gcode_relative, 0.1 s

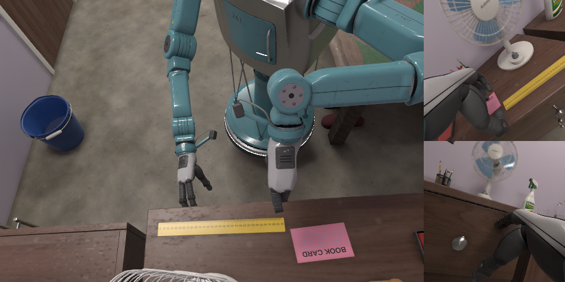R 633 208 104, 22 69 -69, 78 30 55, 96, tips 15 -12 123, 21 106 124, 4 107 125. L 547 380 328, 4 -4 -100, -70 -71 -1, 30, tips 16 -15 107, 16 -78 107, 6 -43 74. Camera 748 478 930, -29 -40 -87, -68 72 -11

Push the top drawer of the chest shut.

T1 G91 G1 X2.3 Y1.9 Z0.3
T2 G91 G1 X-0.4 Y-0.4 Z-0.1 A0.0 B0.0 C0.0 S30.5
